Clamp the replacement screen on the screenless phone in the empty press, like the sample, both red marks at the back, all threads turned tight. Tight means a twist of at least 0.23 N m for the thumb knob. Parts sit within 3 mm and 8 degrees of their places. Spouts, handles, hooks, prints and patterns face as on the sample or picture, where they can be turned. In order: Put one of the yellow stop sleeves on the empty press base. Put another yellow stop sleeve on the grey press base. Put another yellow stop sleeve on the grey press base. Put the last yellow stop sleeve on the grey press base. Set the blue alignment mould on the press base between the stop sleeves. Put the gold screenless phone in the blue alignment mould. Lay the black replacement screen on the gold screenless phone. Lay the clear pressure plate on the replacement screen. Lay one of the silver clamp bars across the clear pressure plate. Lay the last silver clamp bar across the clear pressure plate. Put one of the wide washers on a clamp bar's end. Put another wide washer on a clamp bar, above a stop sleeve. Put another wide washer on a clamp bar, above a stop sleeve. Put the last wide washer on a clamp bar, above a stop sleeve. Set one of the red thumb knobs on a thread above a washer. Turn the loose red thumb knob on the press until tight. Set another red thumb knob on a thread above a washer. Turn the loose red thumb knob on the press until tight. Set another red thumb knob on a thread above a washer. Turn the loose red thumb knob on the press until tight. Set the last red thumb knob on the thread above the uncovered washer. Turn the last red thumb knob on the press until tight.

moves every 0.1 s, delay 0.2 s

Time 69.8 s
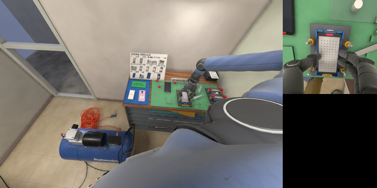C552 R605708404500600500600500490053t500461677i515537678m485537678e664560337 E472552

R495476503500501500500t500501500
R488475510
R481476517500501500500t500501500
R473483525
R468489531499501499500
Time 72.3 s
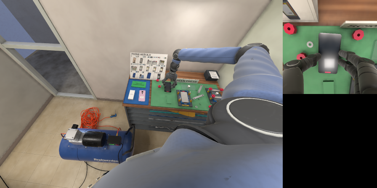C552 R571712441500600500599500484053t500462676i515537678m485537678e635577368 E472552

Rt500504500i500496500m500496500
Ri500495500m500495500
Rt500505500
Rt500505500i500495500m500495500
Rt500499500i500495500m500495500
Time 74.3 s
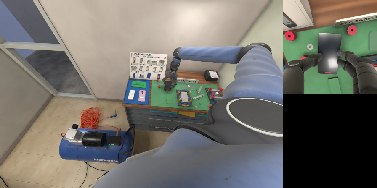C552 R571705440500600500590500456046t500465677i515533678m485533678e638575365 E472552

R513479484500542500500
R516484481499542500500e516490486
R517488480499542500500e516490485
R518493478500542500500e517493483
R519497477500542500500e518493481
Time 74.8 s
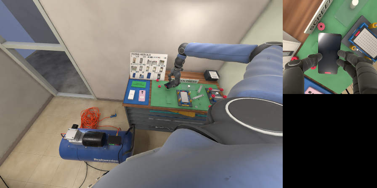C552 R578694433500600500533500405046t500465677i515533678m485533678e647570357 E472552

R519498477500542500500e516493483
R519498477499542500500
R519498477499542501500
R519498478500542501500
R519499477500542500500
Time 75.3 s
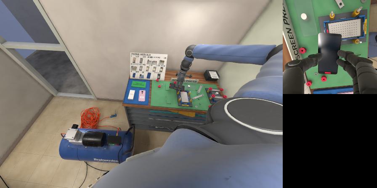C552 R588693421500600500456500410046t500465677i515533678m485533678e657565347 E472552

R519499477500542500500
R519499477499542500500
R519501478499541500500
R518504480500540500500
R515507482500536500500
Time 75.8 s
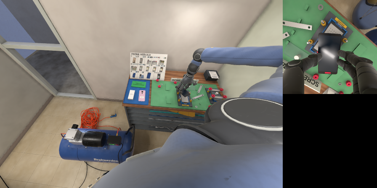C552 R599694410500600500405500468046t500465677i515533678m485533678e664559337 E472552

R508504488500523501500
hold
R500498499
hold
R499500499
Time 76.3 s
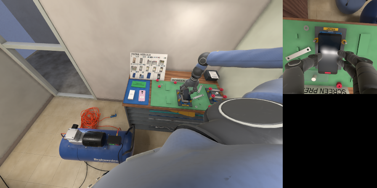C552 R604696404499600500400499510046t500465677i515533678m485533678e666557334 E472552

R499507498
R498514497
R498517498500500499500
R499515499
R499512499
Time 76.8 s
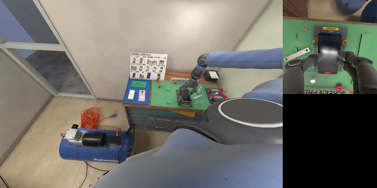C552 R604701404500600500400500510046t500465677i515533678m485533678e665559336 E472552

R500509498
R500505498
hold
hold
hold
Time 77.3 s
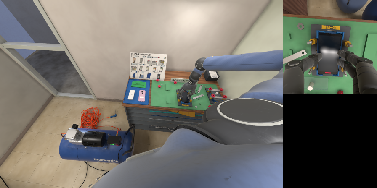C552 R604707404500600500400500510046t500465677i515533678m485533678e664561337 E472552

Rt500512497i500492498m500492498
Rt500504499i500498499m500499499
Rt500498500i500503500m500503500
Rt500497500i500504500m500504500
Rt500496500m500504500
Ri500502500
Rt500498500m500501500
hold
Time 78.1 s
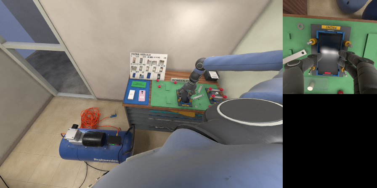C552 R604707404500600500400500509052t500462677i515536678m485537678e664561337 E472552

Rm500499500
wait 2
R499493499
R499487499500498500500
R501480502500496500500t500501500
R504476506500494500500t500504500i500496500m500496500
R510476513500492500500t500512500i500488500m500488500
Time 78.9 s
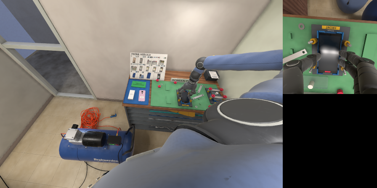C552 R603704404500600500400500507053t500461677i515537678m485537678e665559336 E472552

R514479522500490500500t500512500i500488500m500488500
R519485532500488500500t500502500i500498500m500498500
R523491537500487500500t500507498i500495499m500494499
R525496541500486500500t500503500i500498500m500498500
R526499541501486499500t500508498i500493498m500493498
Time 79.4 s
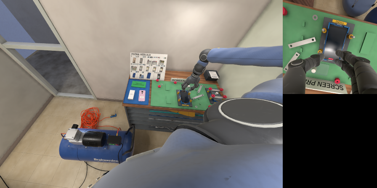C552 R611694416500600500401500489034t500471677i515528678m485527678e664559337 E472552

R525504540501486499500t500500501i500499500m500499500e485512522
R523509537501486499500t500503499i500497499m500497499
R517515527501488499500t500498501i500501501m500502501
R510520514501491499500
R504513505
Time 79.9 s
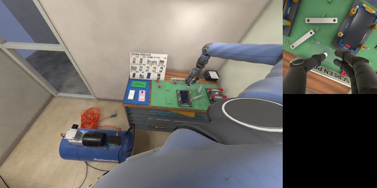C552 R624697438499600499407499464023t500477676i515523677m485522677e657565346 E472552

hold
hold
R499498498
R499500499
R499507499
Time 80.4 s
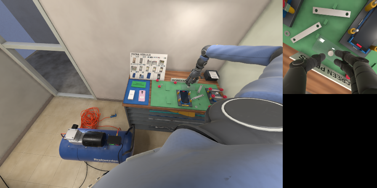C552 R626702440500600500409500459026t500475676i515524678m485524678e656566347 E472552

R499513498500499500500
R499515498
R500514498
R501510498
R500505498
